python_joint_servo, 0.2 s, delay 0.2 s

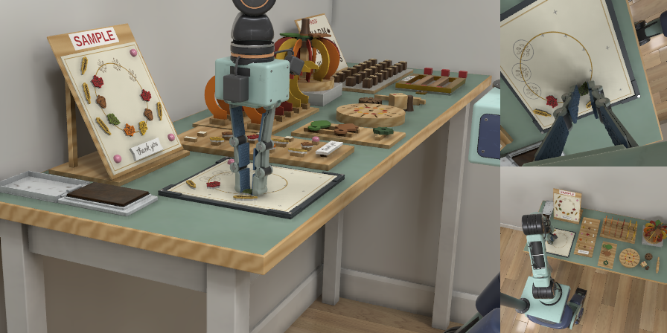R joints -14 35 8 119 -10 27 -51, 421 149 29, -1 -1 -100, -99 15 0, 19. Torso joints 335. Base. Camera -104 1221 401, 42 -86 -28, -90 -45 2
arm.servo_j([-0.248, 0.609, 0.139, 2.072, -0.180, 0.479, -0.894])
arm.gripper.move(0.019)
torso.move(0.335)
base.move(0.000, 0.000, 0.000)

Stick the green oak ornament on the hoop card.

arm.servo_j([-0.248, 0.610, 0.139, 2.074, -0.180, 0.475, -0.894])
arm.gripper.move(0.034)
